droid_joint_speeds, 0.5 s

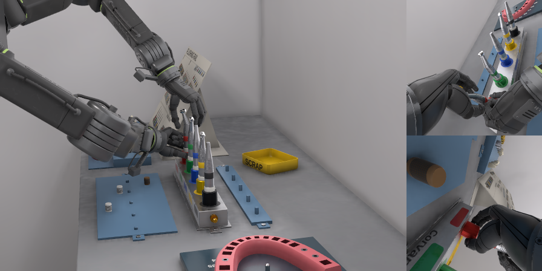R joints 55 5 -96 81 -20 -40 13, 542 163 55, 91 1 -41, -1 100 0, 23, tips 13 22 104, 20 59 105, 5 57 106, -8 33 50, -18 33 45. L joints 115 41 -142 107 70 -20 44, 536 165 132, -2 0 -100, -82 58 2, 29, tips 13 -18 104, 18 -60 105, 3 -60 105, -11 -61 102, -23 -62 92. Torso joints 808. Base. Camera 329 -1433 514, 15 96 -25, 99 -16 -3

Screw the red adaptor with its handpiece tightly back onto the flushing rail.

[-0.11, -0.22, 0.07, -0.15, -0.04, -0.50, 0.06, 0.90, 0.000, 0.000, 0.000, 0.000, 0.000, 0.000, 0.000, 0.000, 0.000, 0.000, 0.001, -0.002, -0.001, 0.004, -0.004, -0.29, -0.36, 0.43, -0.02, -0.09, -1.60, 1.98, 0.65, 0.000, 0.000, 0.000, -0.001, 0.005, 0.001, 0.001, 0.003, 0.000, 0.000, 0.002, 0.000, -0.001, 0.003, 0.000, 0.000, 0.000, 0.000, 0.000]
